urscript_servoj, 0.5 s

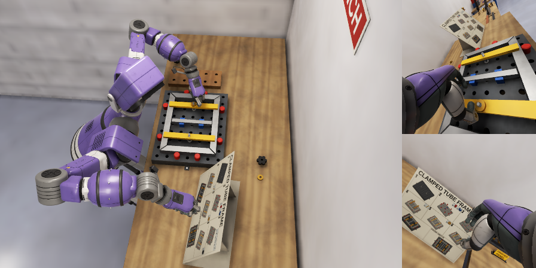R joints 68 134 -30 130 117 -47 16, 349 -379 327, 0 0 -100, 100 0 0, 40, tips 15 19 124, 24 75 126, 7 75 126, -10 41 66. L joints 104 105 -90 134 108 -48 -42, 315 291 121, 0 0 -100, -50 87 0, 23, tips 17 -20 107, 16 -74 108, 6 -43 71, -10 -41 63. Torso joints 406. Base. Camera 486 -875 1529, -7 56 -82, 100 9 -2
servoj([1.1829, 2.3317, -0.5230, 2.2631, 2.0363, -0.8169, 0.2754]) # right
rq_move(148) # right
set_thumb([0.015, 0.019, 0.124]) # right
set_index([0.024, 0.075, 0.126]) # right
set_middle([0.007, 0.075, 0.126]) # right
set_ring([-0.010, 0.041, 0.066]) # right
servoj([1.8235, 1.8372, -1.5784, 2.3369, 1.8787, -0.8319, -0.7413]) # left
rq_move(193) # left
set_thumb([0.017, -0.020, 0.107]) # left
set_index([0.016, -0.074, 0.108]) # left
set_middle([0.006, -0.043, 0.071]) # left
set_ring([-0.010, -0.041, 0.063]) # left
set_torso([0.406])
set_base([0.000, 0.000, 0.0000])

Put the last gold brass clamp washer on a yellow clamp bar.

set_middle([0.007, 0.075, 0.125]) # right
set_ring([-0.010, 0.041, 0.065]) # right
servoj([1.8166, 1.4660, -1.4720, 2.2655, 1.6554, -0.8565, -0.3262]) # left
set_middle([0.006, -0.044, 0.074]) # left
set_ring([-0.010, -0.040, 0.066]) # left
